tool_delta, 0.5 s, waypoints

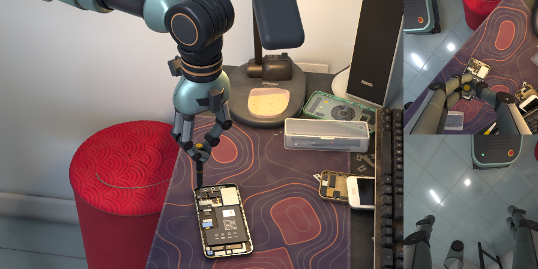R -697 761 355, 0 100 0, 81 0 58, 126, tips 0 -75 146, 12 74 147, -12 74 147. L -8 702 796, 0 100 0, 86 0 51, 0, tips 0 6 145, 12 -6 146, -12 -4 146. Camera 826, -1 65 76, 100 1 0

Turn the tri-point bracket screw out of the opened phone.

R500500500500500500500 L493500500500500607500t500494497i500505498m500504498
